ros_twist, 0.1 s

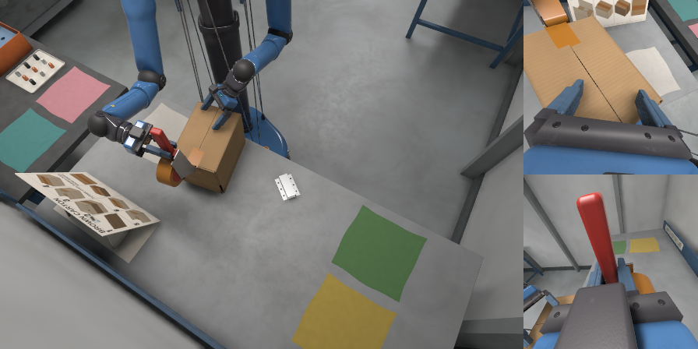R 580 -172 395, 44 88 -17, 89 -45 -3, 26. L 352 -70 222, 26 -67 -69, -93 -37 0, 94. Base. Camera 1106 80 1239, -43 1 -90, 13 99 -5

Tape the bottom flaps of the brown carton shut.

right_twist: {linear: {x: -0.076, y: 0.038, z: 0.019}, angular: {x: -0.17, y: -0.33, z: 0.02}}
right_gripper: {position: 0.000}
left_twist: {linear: {x: 0.000, y: 0.000, z: 0.000}, angular: {x: 0.00, y: 0.00, z: 0.00}}
left_gripper: {position: 0.094}
cmd_vel: {linear: {x: 0.000, y: 0.000}, angular: {z: 0.00}}
